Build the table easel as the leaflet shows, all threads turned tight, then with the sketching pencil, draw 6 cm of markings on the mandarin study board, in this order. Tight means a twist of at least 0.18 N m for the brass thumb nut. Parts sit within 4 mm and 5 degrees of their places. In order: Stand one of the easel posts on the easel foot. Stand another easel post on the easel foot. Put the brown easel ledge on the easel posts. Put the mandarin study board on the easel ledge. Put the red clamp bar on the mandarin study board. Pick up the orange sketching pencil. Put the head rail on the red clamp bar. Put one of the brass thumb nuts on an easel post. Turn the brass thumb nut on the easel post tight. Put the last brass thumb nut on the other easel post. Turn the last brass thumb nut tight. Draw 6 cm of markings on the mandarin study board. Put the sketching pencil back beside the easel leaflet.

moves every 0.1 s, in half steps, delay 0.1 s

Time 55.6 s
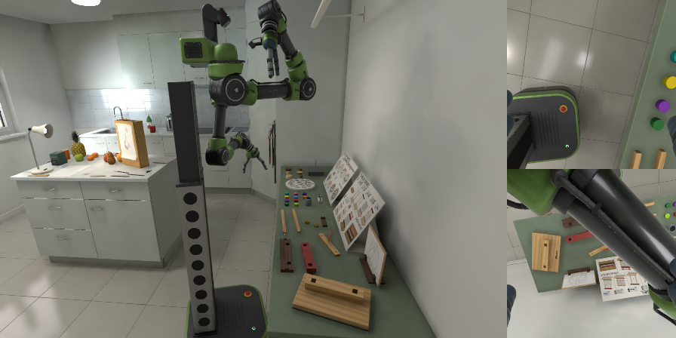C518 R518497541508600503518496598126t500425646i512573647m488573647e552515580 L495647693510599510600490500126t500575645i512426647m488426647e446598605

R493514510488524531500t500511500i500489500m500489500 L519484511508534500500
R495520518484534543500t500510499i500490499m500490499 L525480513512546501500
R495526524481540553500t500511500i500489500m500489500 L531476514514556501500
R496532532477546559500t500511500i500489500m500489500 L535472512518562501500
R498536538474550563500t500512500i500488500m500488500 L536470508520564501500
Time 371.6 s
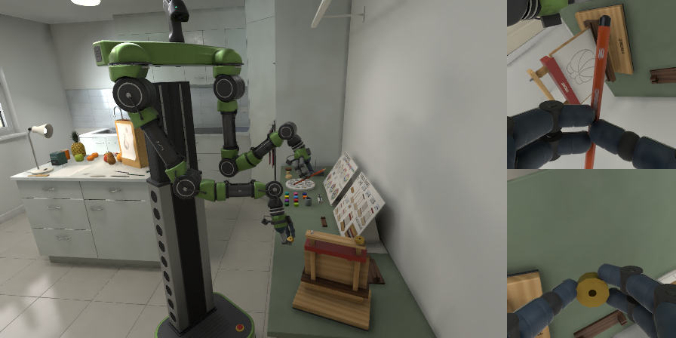C518 R533665509539589525529463588018t500481645i512514647m488518646e430597506 L554605531512569429568547557000t500507628i512493630m488493630e466605584

R525454451530576506500
R523454453530576506500
R521452453528576508500i500492497
R519452453528576508500m500493498
R519452453526576507500m500494498
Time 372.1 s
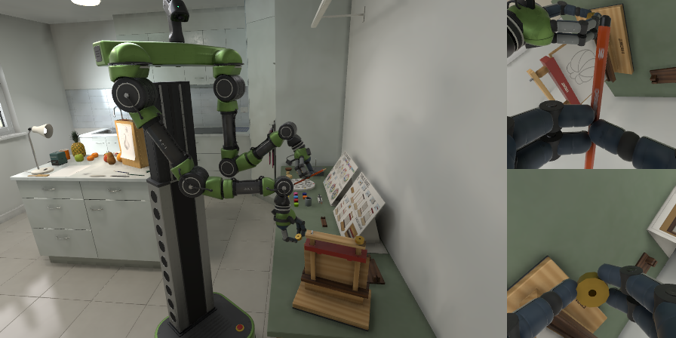C518 R539656498548585520570449550018t500481645i512514647m488518646e438594501 L554605531512569429568547557000t500507628i512493630m488493630e466605584

R519452453526576507500i500493497
R523448453526576507500i500492497m500493498
R525444453526576509500t500509497i500491496m500493497
R529438452528576510500t500510496m500492497
R531434452528576510500
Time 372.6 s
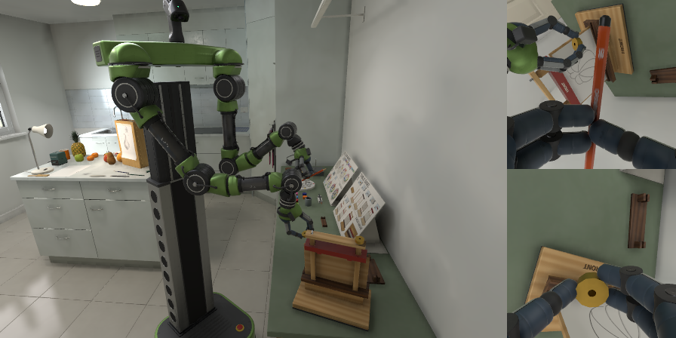C518 R544646489551586508586449496018t500481645i512514647m488518646e445589496 L554605531512569429568547557000t500507628i512493630m488493630e466605584

R533430448530574510500
R535426446532574510500t500509497i500492497m500493498
R533422444533572512500t500510497i500491497m500492497
R529420442535572512500
R523420439537570516500
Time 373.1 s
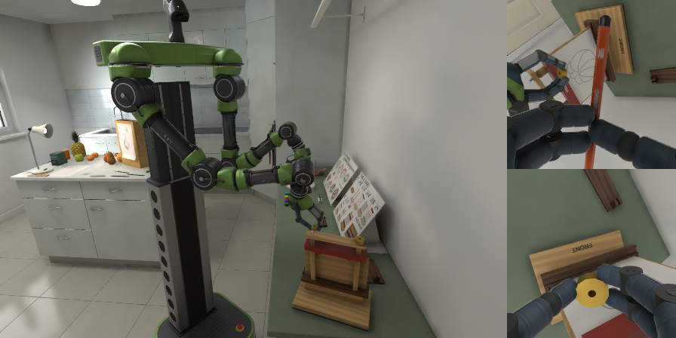C518 R552632478546589500572462442017t500481645i512513647m488518646e454581488 L554605531512569429568547557000t500507628i512493630m488493630e466605584

R516422437539568518500
R502430436539566522500
R485442437541564526500
R467460440538560532500
R451476443536556538500
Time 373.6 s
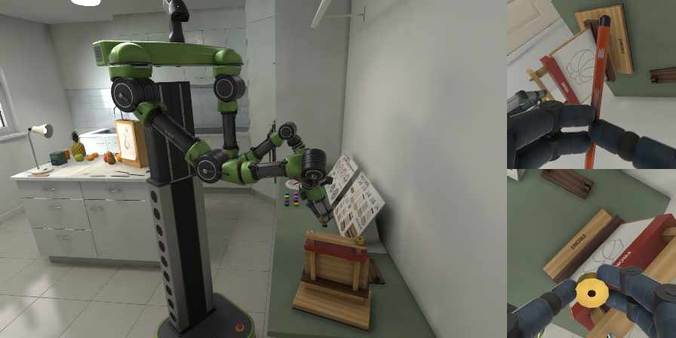C518 R554616464532595506534494406017t500481645i512513647m488517646e461569475 L554605531512569429568547557000t500507628i512493630m488493630e466605584

R443492451532548538500
R440502459528540536500t500507498i500494498m500495499
R448508471521530527500
R459508482513520521500
R472506490507510512500m500494498
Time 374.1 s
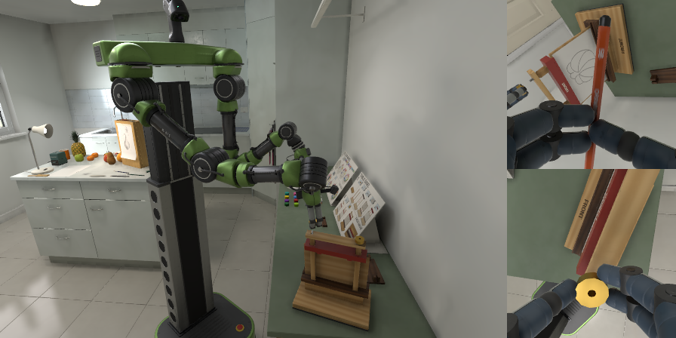C518 R544615455513597518504518402018t500481645i512514647m488518646e460567468 L554605531512569429568547557000t500507628i512493630m488493630e466605584

hold
hold
hold
hold
hold
